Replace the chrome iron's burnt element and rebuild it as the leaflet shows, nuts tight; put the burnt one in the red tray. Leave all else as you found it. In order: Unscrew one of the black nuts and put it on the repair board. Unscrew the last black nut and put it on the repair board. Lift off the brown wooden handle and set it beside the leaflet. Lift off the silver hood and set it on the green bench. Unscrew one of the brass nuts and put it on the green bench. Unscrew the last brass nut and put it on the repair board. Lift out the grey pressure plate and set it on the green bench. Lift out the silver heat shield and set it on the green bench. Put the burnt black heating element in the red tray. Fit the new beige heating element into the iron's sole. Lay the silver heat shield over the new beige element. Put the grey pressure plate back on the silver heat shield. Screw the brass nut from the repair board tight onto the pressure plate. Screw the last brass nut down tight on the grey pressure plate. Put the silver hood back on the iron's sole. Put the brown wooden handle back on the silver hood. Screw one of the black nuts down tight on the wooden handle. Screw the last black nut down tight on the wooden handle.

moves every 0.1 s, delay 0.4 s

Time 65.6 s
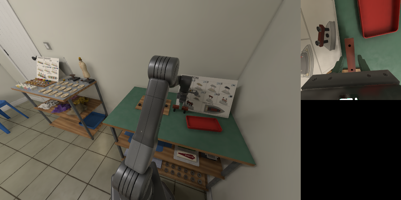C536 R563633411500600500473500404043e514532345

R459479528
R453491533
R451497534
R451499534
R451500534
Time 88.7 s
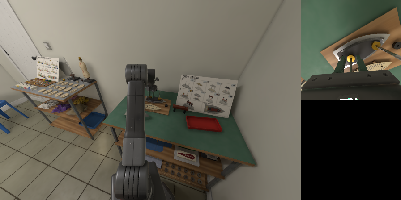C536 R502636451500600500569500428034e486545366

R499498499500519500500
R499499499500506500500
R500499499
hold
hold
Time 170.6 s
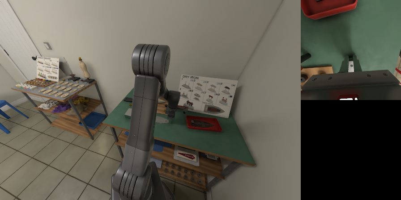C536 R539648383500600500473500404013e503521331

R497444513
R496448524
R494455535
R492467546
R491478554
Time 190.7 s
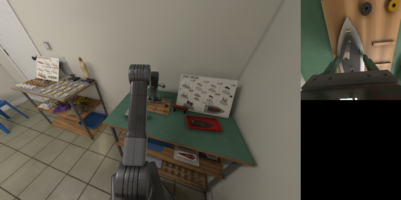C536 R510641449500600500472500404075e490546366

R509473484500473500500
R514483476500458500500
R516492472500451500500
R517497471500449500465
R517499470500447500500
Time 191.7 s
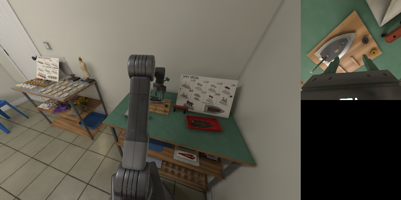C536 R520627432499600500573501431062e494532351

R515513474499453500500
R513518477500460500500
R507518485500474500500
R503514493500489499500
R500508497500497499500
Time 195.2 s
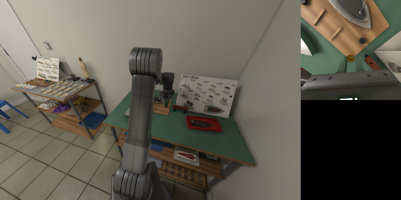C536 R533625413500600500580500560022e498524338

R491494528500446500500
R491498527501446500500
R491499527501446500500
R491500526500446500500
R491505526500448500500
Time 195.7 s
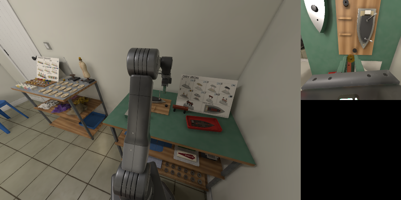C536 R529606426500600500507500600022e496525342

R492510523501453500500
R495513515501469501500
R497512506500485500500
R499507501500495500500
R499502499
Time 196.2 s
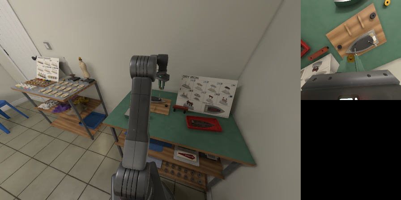C536 R524607441500600499419501558022e495534354

hold
hold
R499503499
R499507499
R499509499
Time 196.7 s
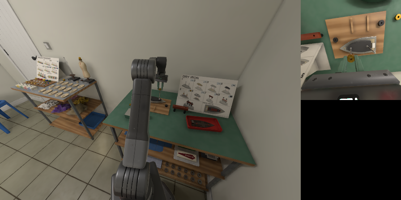C536 R523612445500600500405500531022e495538358

R500507499
R500503499
hold
R499499498
hold
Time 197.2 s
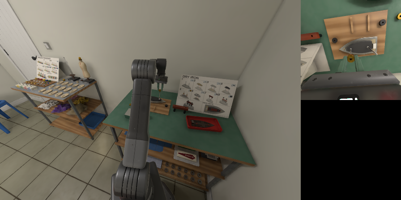C536 R522615445500600500405500531022e495538358

R499500499
R499504499
R499510499
R500518499
R500524499
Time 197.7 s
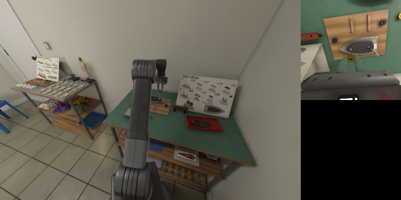C536 R522616445500600500405500531022e495539359

R499527499
R499526499
R499521498
R500515499
R500511499
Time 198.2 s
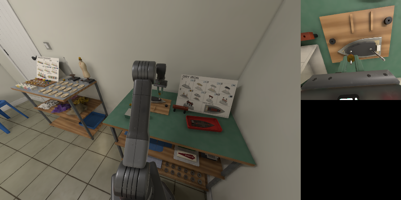C536 R523626445500600500405500531022e495540360

R499508499
R499504499
hold
hold
R500500499501514500500
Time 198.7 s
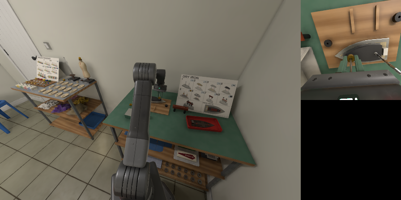C536 R522636445500600500405500531022e496543363

R500500499501529500500
R500500499500541500500
R499500499500550500500
R499500499500555500500
R500500499500555500500
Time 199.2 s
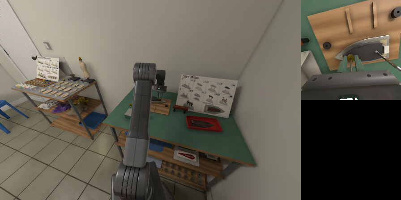C536 R522636445500600500411500545022e496543363

R500500499500554500500
R500500499500555500500
R500500499500555500500
R500500499500554500500
R500500499500554500500
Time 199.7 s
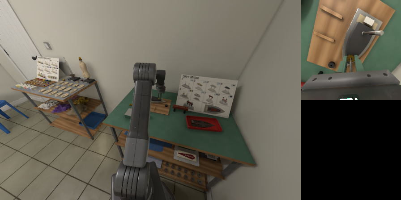C536 R522636445500600500485500599022e496543363

R500500499500555500500
R500500499500555500500
R500499499500555500500
R500499499500554500500
R500499499500554500500
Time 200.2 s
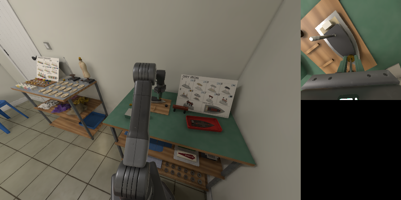C536 R522636445500600500578500563022e496543363

R499499499500555500500
R499499499500555500500
R499499499500554500500
R499499499500554500500
R499499499500555500500
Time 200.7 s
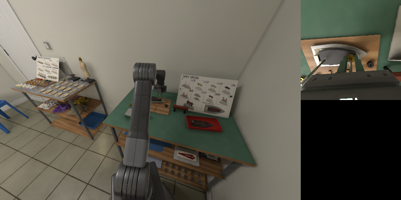C536 R523636445500600500594500465022e496543363

R499499499500555500500
R499499499500554500500
R499499499500554500500
R499499499500555500500
R499499499500555500500
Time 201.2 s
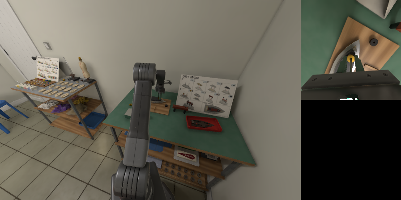C536 R522636445500600500517500401022e496543363

R499499499500554500500
R499499499500553500500
R499499499500545500500
R499499499500535500512
R499499499500520500500
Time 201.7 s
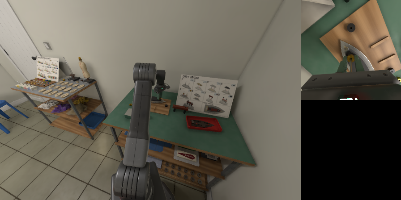C536 R522636445500600500424500435022e496543363

hold
hold
hold
R500499499
R500499499500498500500
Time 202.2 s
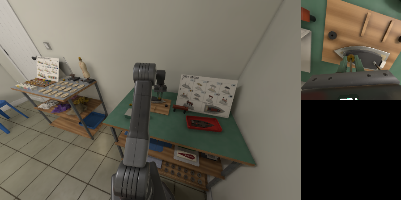C536 R522637445500600500400500493022e496543363

R500499499501486500500
R500499499501472500500
R500499499500459500500
R499499499500449500500
R499499499500446500500
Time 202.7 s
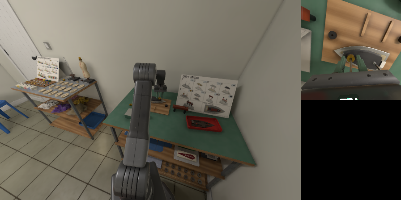C536 R522637445500600500401500489034e496543363

R499499498500445500500
R499499499500445500500
R500499499500445500500
R500499499500445500500
R500499499500445500500
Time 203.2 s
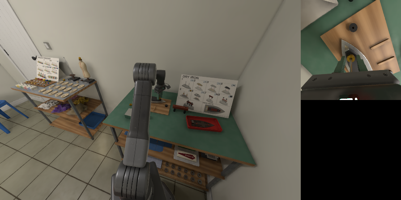C536 R522637445500600500444500417034e496543363

R499499499500444500500
R499499499500444500500
R499498499500445500500
R499498499500445500500
R499499499500445500500
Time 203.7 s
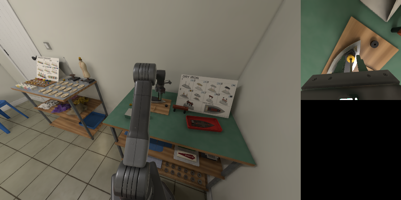C536 R523637445500600500544500410034e496544363

R500499499500445500500
R500499499500445500500
R500499499500445500500
R499499499500445500500
R499499499500445500500
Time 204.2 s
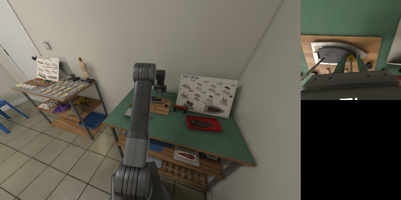C536 R522637445500600500600500494034e496543363

R499499499500445500500
R500499499500446500500
R500499499500454500500
R500499499500465500466
R499499499500480500500
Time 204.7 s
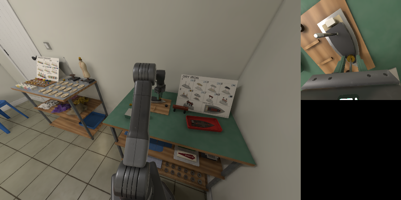C536 R522637445500600500555500584034e496543363

hold
hold
hold
hold
hold
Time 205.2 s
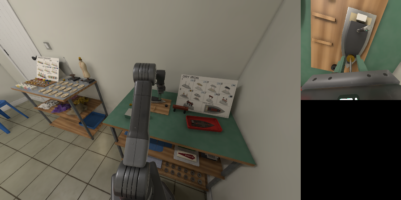C536 R522637445500600500493501600034e496544363

hold
R500499499501514500500
R500499499501529500500
R500499499500542500500
R499499499500551500500
R499499499501554500500
R499499499500555500500
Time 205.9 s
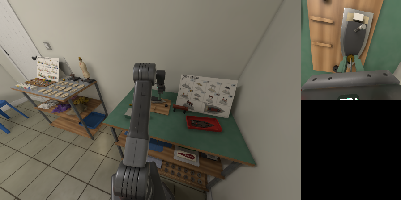C536 R522637445500600500508500600022e496543363

R500499499500556500500
R500498499500556500500
R500498499500555500500
R499498499500555500500
R499498499500555500500
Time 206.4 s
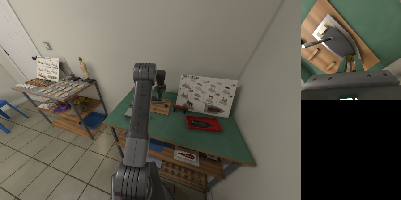C536 R522637445500600500587500549022e496543363

R499498499500555500500
R500498499500555500500
R500498499500555500500
R500498499500555500500
R499498499500556500500
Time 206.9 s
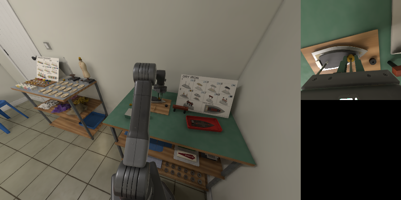C536 R522637445500600500586500449022e496543363

R499498499500556500500
R499498499500555500500
R499498499500555500500
R500498499500555500500
R500498499500555500500
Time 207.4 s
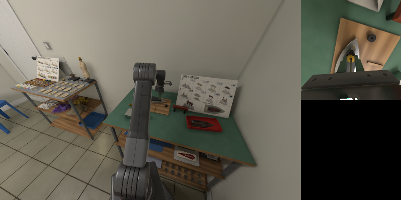C536 R522637445500600500498500400022e496543363

R500498499500554500500
R499498499500546500500
R499498499500535500512
R499498499500520500500
R499498499500507500500
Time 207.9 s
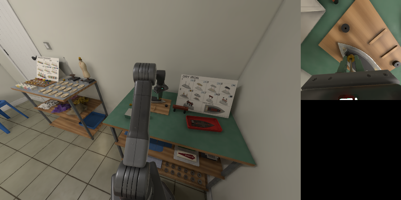C536 R522637445500600500412500452022e496543363

hold
R500500499500498500500
R500500499500486500500
R500499499500472500500
R499499499500458500500
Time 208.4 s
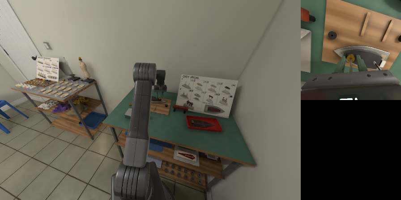C536 R522636445500600500400500494034e496543363

R499499499500449500500
R499499499500446500500
R500499499501445500500
R500499499501445500500
R499498498500445500500
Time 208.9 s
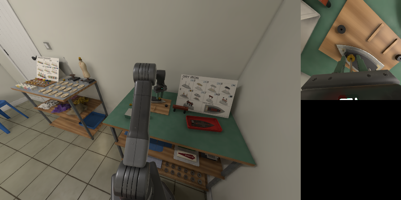C536 R522637445500600500415500447034e496544363

R499499498500444500500
R499499499500444500500
R500499499500445500500
R500499499500445500500
R500499499500445500500
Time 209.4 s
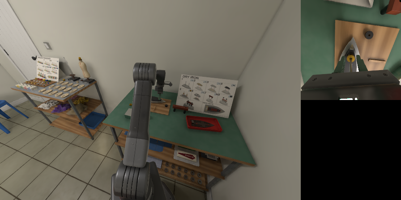C536 R522636445500600500504500400034e496543363

R499499499500445500500
R499499499500445500500
R499499499500445500500
R500499499500445500500
R500498499500445500500
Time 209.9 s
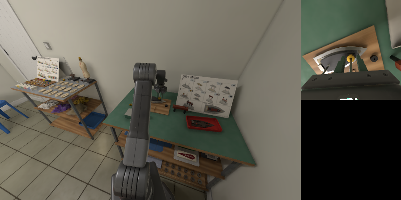C536 R523637445500600500589500454034e496543363

R499498499501445500500
R499499499501445500500
R499499499500445499500
R500499499500446499500
R499499499500454500500
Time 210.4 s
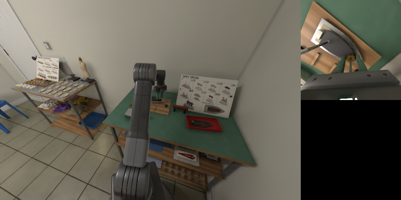C536 R523636445500600499584501554034e496544363

R500499499500465500466
R499499499500480500500
hold
hold
hold
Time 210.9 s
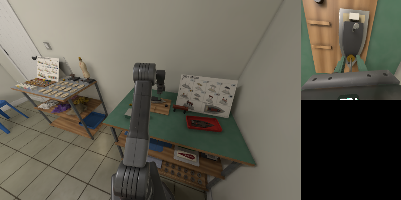C536 R522636445500600500505500600034e496543363

R500499499
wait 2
R500499499500514500500
R500499499500529500500
R500499499500542500500
R500499499500551500500
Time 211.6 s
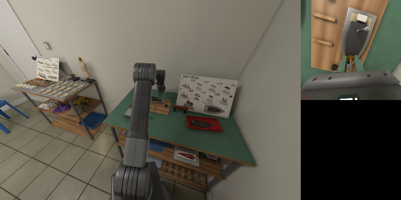C536 R522636445500600500493500600022e496543363

R500499499500554500500
R500499499500555500500
R500499498500555500500
R500499498500556500500
R500499498500556500500
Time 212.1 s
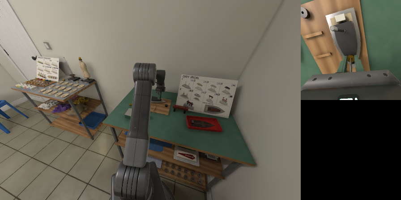C536 R522637445500600500551500586022e496543363

R499499498500555500500
R499499498500555500500
R499499498500555500500
R499499498500555500500
R499499499500555500500
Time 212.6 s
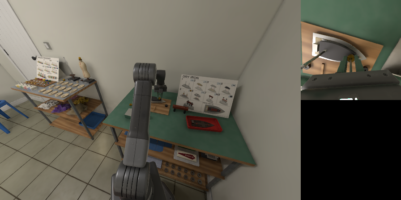C536 R523637445500600500600500498022e496543363

R499499499499555500500
R499499499500555500500
R499499499500556500500
R499499499500556500500
R499499499500555500500
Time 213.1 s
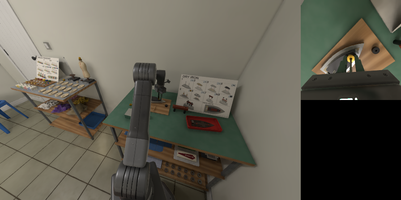C536 R522637445500600500549500413022e496543363

R499499499500555500500
R499499499500555500500
R499499499500554500500
R499498499500546500500
R499498499500535500512
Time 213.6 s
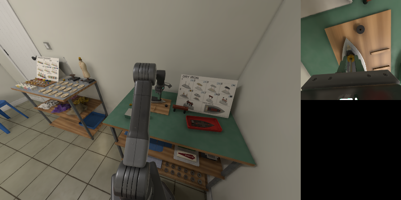C536 R522637445500600500448500415022e496543363

R499498499500520500500
hold
hold
R500499499500497500500
R500500499500486500500
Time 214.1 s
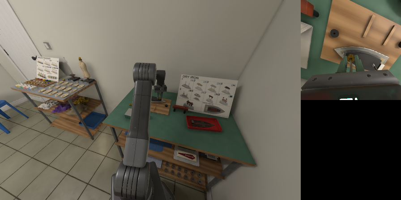C536 R522637445500600500401500488022e496543363

R500500499500472500500
R499499499500458500500
R499499499500449500500
R500499499500446500500
R500499499500445500500
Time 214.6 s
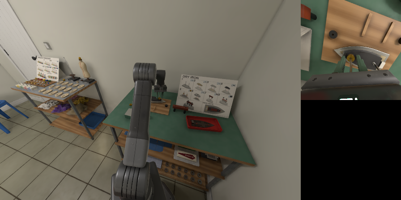C536 R522637445500600500401500485034e496543363

R500498499500445500500
R499499499500445500500
R499499499501445500500
R499499499500445500500
R500498498500445500500
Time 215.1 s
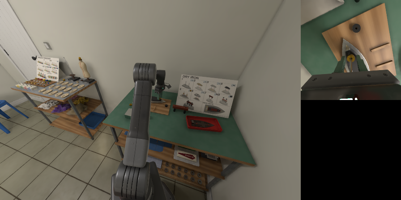C536 R523637445500600500453500412034e496544363

R499499499500445500500
R499499499500445500500
R499499499500444500500
R500499499500445500500
R500499499500445500500
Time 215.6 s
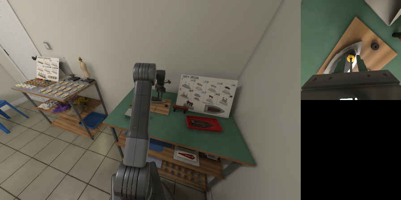C536 R522637445500600500554500416034e496543363

R500499499500445500500
R499499499500445500500
R499499499500445500500
R499499499500444500500
R500499499500444500500
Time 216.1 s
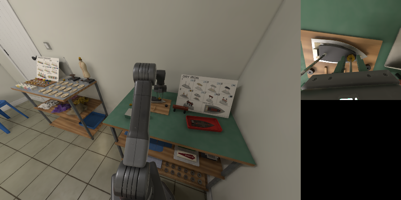C536 R522637445500600500600500505034e496543363

R500499499501447500500
R500499499501455500500
R499498498500465500466
R499499498500480500500
R499499499
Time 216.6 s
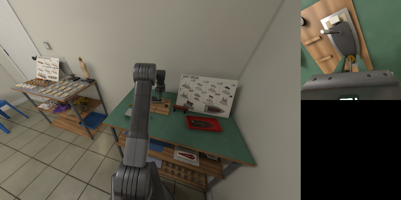C536 R522637445500600499545501589034e496544363

hold
hold
hold
R500499499500514500500
R500499499500529499500
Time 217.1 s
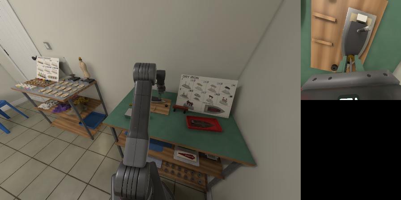C536 R522637445500600500493500600022e496543363

R500499499500541499500
R500499499500550500500
R499499499500554500500
R499499499500555500500
R499499499500555500500
R500499499500555500500
